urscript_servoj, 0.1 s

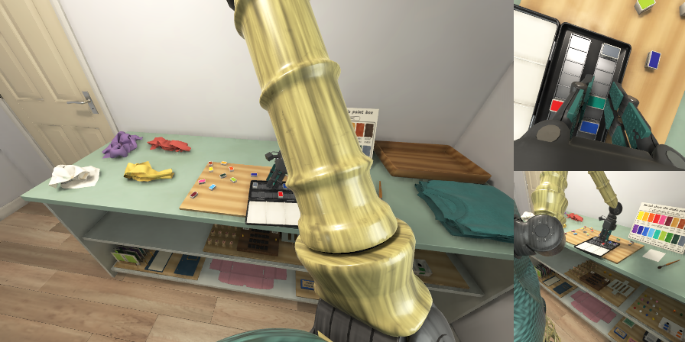R joints 142 6 -44 120 64 -47 41, 564 -523 49, 24 24 -94, 73 -69 1, 29. Torso joints 528. Base. Head -40 36. Camera 117 -57 572, 62 -52 -59, -64 -77 0
servoj([2.4815, 0.1025, -0.7634, 2.0897, 1.1095, -0.8244, 0.7178])
rq_move(190)
set_torso([0.528])
set_base([0.000, 0.000, 0.0000])
set_head([-0.6973, 0.6278])

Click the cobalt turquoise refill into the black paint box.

servoj([2.4678, 0.1172, -0.7534, 2.0856, 1.1209, -0.8102, 0.7051])
rq_move(215)
set_base([0.000, 0.000, -0.0001])
